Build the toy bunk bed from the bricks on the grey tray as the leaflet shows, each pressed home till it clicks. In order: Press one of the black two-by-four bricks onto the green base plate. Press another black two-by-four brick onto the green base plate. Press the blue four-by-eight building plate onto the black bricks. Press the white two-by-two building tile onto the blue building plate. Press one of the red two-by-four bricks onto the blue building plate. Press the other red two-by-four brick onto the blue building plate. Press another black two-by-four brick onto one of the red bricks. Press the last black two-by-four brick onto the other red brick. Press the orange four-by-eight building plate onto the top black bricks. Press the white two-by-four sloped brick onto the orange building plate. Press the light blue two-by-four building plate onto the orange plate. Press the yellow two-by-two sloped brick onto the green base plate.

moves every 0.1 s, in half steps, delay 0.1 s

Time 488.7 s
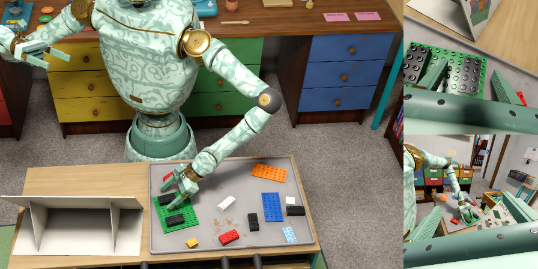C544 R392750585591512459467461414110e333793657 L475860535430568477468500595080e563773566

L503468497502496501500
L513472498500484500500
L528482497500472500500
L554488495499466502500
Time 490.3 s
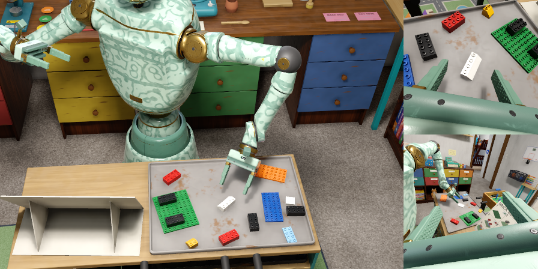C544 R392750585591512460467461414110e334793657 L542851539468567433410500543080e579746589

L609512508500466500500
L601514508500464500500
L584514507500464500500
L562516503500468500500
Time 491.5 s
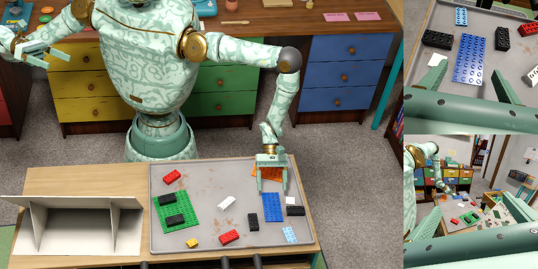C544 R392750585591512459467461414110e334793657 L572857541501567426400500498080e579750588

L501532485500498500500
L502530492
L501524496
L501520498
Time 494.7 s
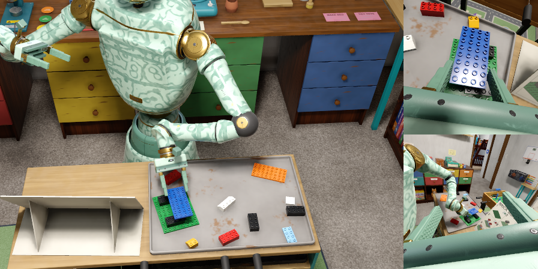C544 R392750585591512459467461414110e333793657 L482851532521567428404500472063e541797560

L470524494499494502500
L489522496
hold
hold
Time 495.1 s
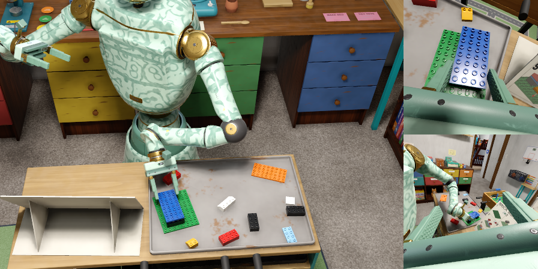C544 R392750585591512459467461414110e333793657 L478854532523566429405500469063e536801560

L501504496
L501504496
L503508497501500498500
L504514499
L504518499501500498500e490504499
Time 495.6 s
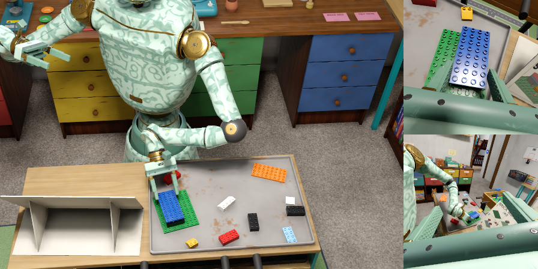C544 R392750585591512459467461414110e333793657 L478855532523566429405500470063e536801560

L503516499
hold
L503508499
hold
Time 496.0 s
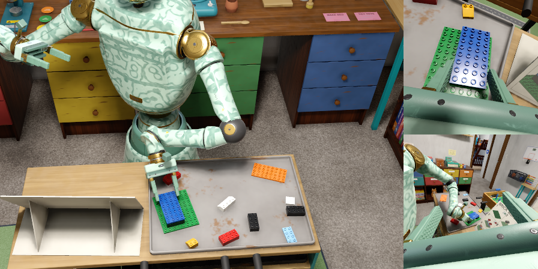C544 R392750585591512459467461414110e333793657 L478856532523566429405501469063e535801560

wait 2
L502508501
L503514499
L504520495
L504526495504500501500
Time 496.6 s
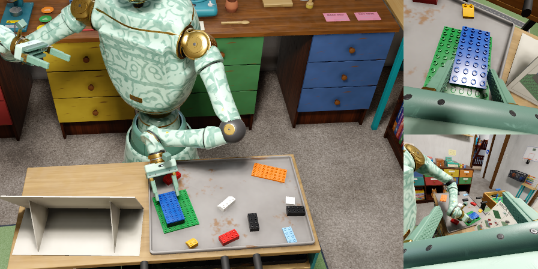C544 R392750585591512459467461414110e334793657 L478857532524565428405501469063e535801560

L504532493
L504530493
L504522495
L503510497504500499500
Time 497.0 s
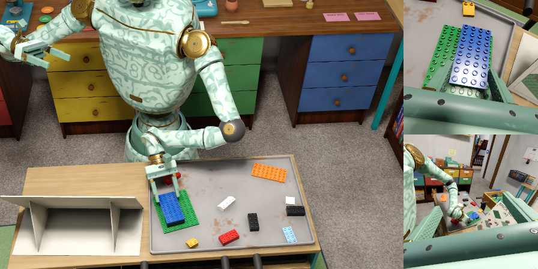C544 R392750585591512459467461414110e334793657 L478858532523565428405500469063e535801560

L501498498
L501496498503500499500
hold
hold
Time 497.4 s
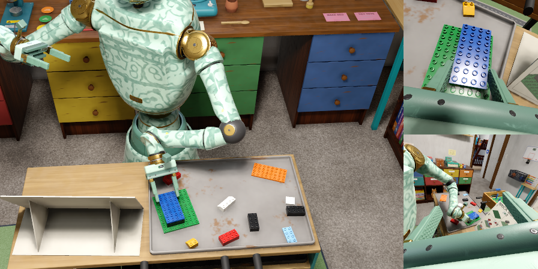C544 R392750585591512460467461414110e333793657 L478857532524566429405501469063e535801560

hold
L501502496500500500511
hold
hold
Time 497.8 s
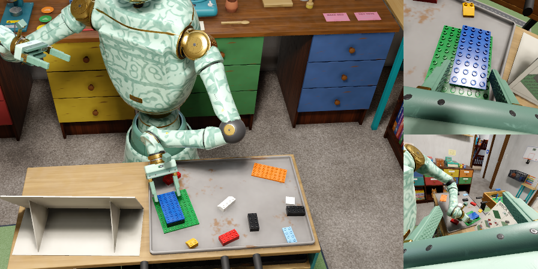C544 R392750585591512459467461414110e333793657 L478857532524566429405501469074e535801560

hold
L501500496
L504488489
L507476477
L517476455502500501500
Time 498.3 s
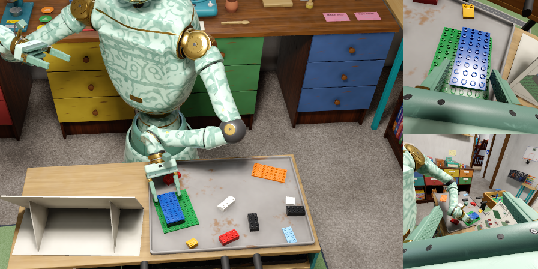C544 R392750585591512459467461414110e333793657 L479855531524566429405501469074e536799559

L524484434
L528494427502498501500
L524500432
L519502447502500501500
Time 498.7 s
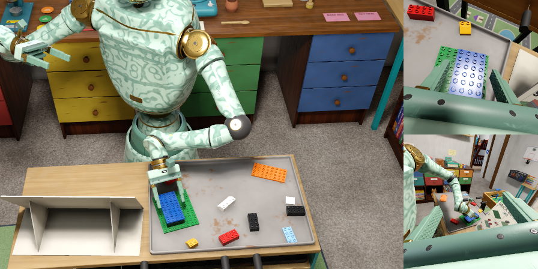C544 R392750585591512459467461414110e333793657 L483851517524567430405501468074e540792557

L514504463502500501500
L507506477
hold
hold
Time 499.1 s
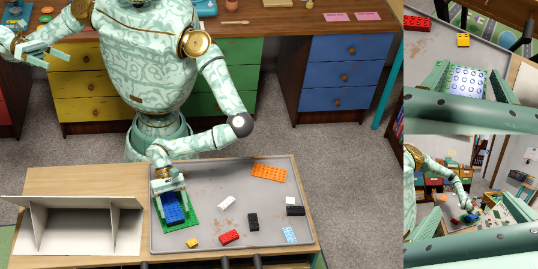C544 R392750585591512459467461414110e333793657 L486852510524567430405501468074e541791556

hold
L503504499499500502460
L500506500499502502460
L500506500499502502460
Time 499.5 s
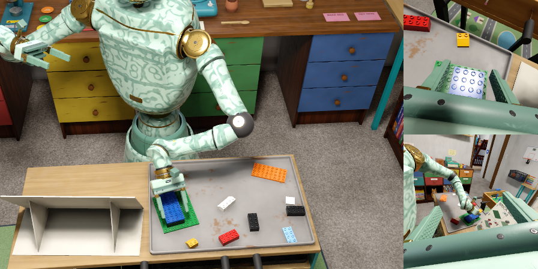C544 R392750585591512459467461414110e333793657 L485852511523567430405500469041e541791556

L501508498500500500460
L501512496
L501516498
L501522496502500501500
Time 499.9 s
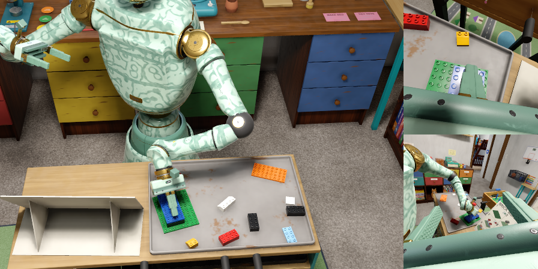C544 R392750585591512459467461414110e333793657 L485854511523567430405500469000e541792556

L502528494
L502526494502500501500
L504530495504500501500
L504530495
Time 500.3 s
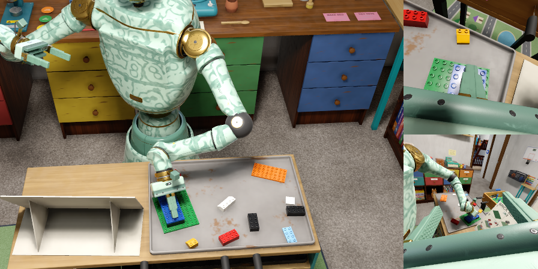C544 R392750585591512459467461414110e334793657 L485856510523567429405500469000e540793557

L504524495
L503512499
L500498500503500499500
L501486496
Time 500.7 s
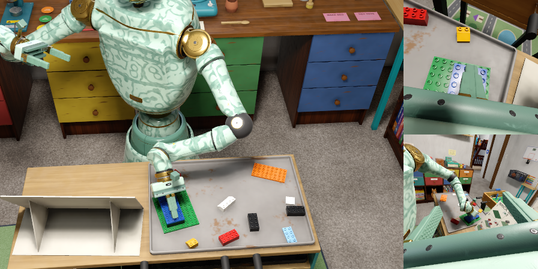C544 R392751584591512459467461414110e333794657 L485856511523567430405500469000e540793557

L499482502
L491488527e497498497
L481494551
L474500573
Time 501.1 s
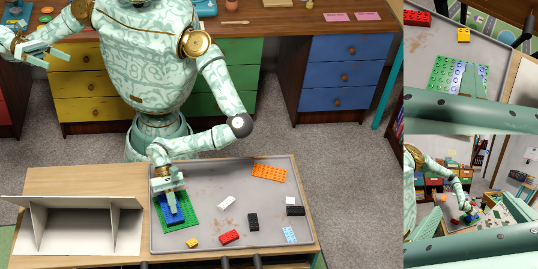C544 R392750585591512459467461414110e333793657 L483853517523567430405500469000e540793557

L471504583
L474506572500500500500
L482510549
L492514525
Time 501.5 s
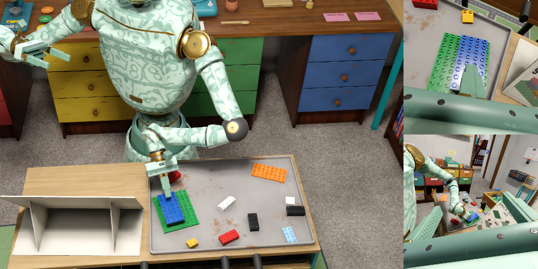C544 R392750585591512460467461414110e333793657 L478853532523567430405500469000e536800559

L498516506
L501520496
L502522494502500501500
L502522494
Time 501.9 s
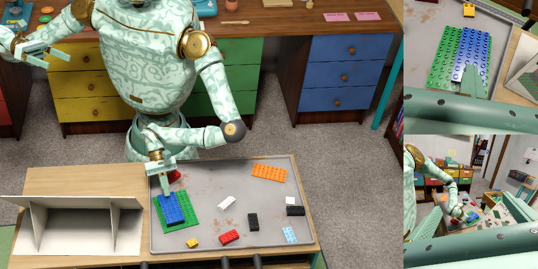C544 R392750585591512460467461414110e333793657 L478856533523567430405500469000e536801560

L504522495504500501500
L504524493
L504520495
L503508497502500501500
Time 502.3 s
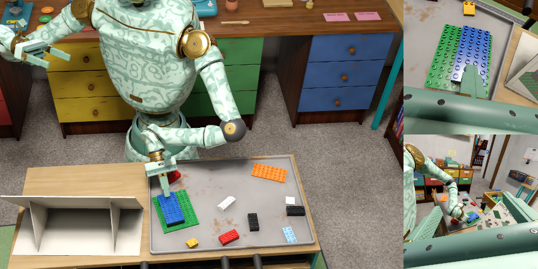C544 R392750585591512459467461414110e334793657 L478856533523567430405500469000e536801560

L503494499
L501486498
L501484498500500500500
hold
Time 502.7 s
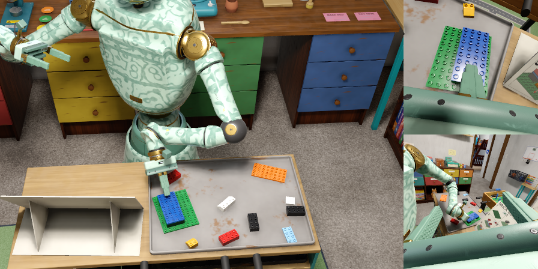C544 R392750585591512460467461414110e333793657 L478853534523568430405500469000e536801560

L501500496
hold
hold
L511492497500506500540
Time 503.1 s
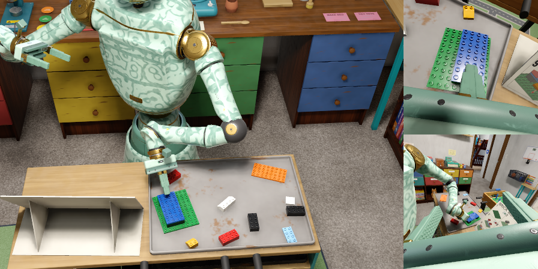C544 R392750585591512460467461414110e333793657 L478853534523567430405500469000e536801560

L528482497500510500540
L559484498500512500529
L587490499501514498500
L601494500501512498500
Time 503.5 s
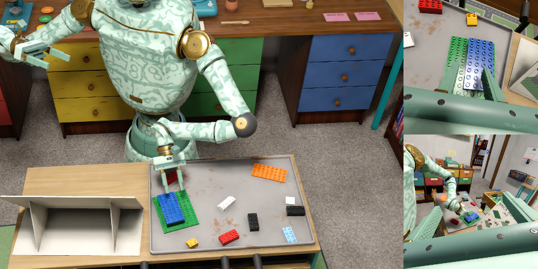C544 R392750585591512460467461414110e333793657 L490849534517567428403500478041e550791562

L605496501500510500500
L604498503500510500500
L604498503500510500500
L603500500500508500500
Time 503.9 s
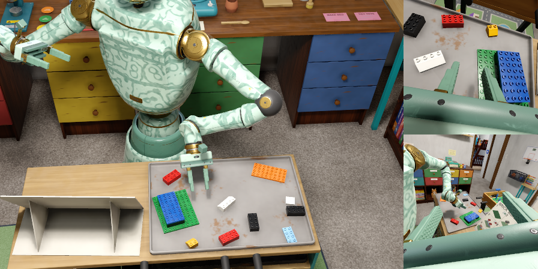C544 R392750585591512460467461414110e333793657 L512848535511567427401500485041e568773572

L601502501500508500500
L602502502500508500500
L602502502500508500500
L602504502500508500500e520436547
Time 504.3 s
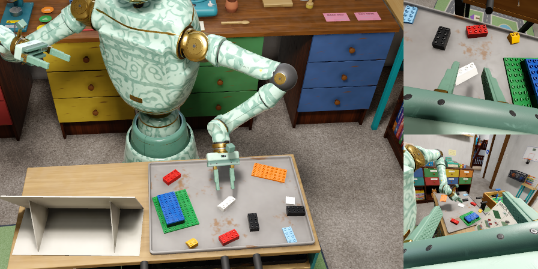C544 R392750585591512460467461414110e333793657 L534848535507567426400500491041e577756583

L602506502500508500500e517444545
L601506501500508500500
L602506502500508500500
L602508502500508500500
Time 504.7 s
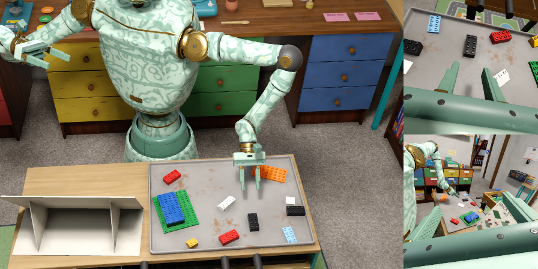C544 R392750585591512460467461414110e333793657 L556849536502566425400500497041e580746591

L602508502500510500500
L602510502500512500500
L596514502500512500500
L583518502500512500500
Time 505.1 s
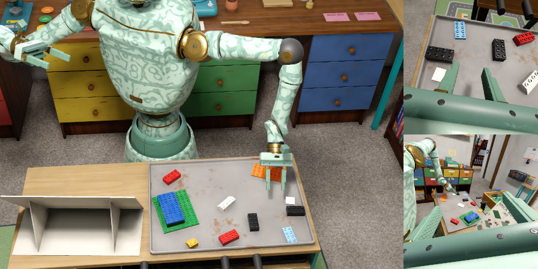C544 R392750585591512459467461414110e333793657 L579851537496566425400500505041e580745594

L569522502500512500500
L546524500500510500500
L524524497500508500500
L511516497
